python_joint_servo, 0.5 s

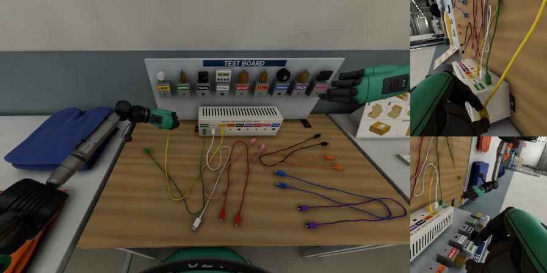R joints 91 93 -83 100 147 -60 -140, 485 -354 346, 82 27 -50, -35 93 -7, 12, tips 15 28 124, 16 66 126, 6 44 74, -10 40 66, -22 39 60. L joints 42 32 -33 71 95 -61 -133, 621 139 118, 74 -32 -59, 43 90 5, 2, tips 15 -35 124, 16 -59 125, 7 -45 64, -10 -42 57, -22 -42 52. Torso joints 310. Base. Head 0 43. Camera 109 0 566, 69 0 -73, 0 -100 0
right.servo_j([1.594, 1.624, -1.443, 1.752, 2.562, -1.049, -2.451])
right.gripper.move(0.012)
right.move_thumb(0.015, 0.028, 0.124)
right.move_index(0.016, 0.066, 0.126)
right.move_middle(0.006, 0.044, 0.074)
right.move_ring(-0.010, 0.040, 0.066)
right.move_little(-0.022, 0.039, 0.060)
left.servo_j([0.741, 0.551, -0.573, 1.244, 1.652, -1.058, -2.315])
left.gripper.move(0.002)
left.move_thumb(0.015, -0.035, 0.124)
left.move_index(0.016, -0.059, 0.125)
left.move_middle(0.007, -0.045, 0.064)
left.move_ring(-0.010, -0.042, 0.057)
left.move_little(-0.022, -0.042, 0.052)
torso.move(0.310)
base.move(0.000, 0.000, 0.000)
head.move(0.000, 0.752)

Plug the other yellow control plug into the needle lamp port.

right.servo_j([1.595, 1.624, -1.443, 1.752, 2.561, -1.050, -2.450])
right.gripper.move(0.011)
right.move_thumb(0.016, 0.028, 0.125)
right.move_index(0.015, 0.066, 0.126)
right.move_little(-0.022, 0.040, 0.059)
left.servo_j([0.763, 0.717, -0.531, 1.578, 1.419, -0.910, -1.691])
left.gripper.move(0.000)
left.move_thumb(0.020, -0.068, 0.108)
left.move_index(0.023, -0.027, 0.107)
left.move_middle(0.007, -0.045, 0.063)
left.move_ring(-0.010, -0.043, 0.056)
left.move_little(-0.021, -0.042, 0.051)
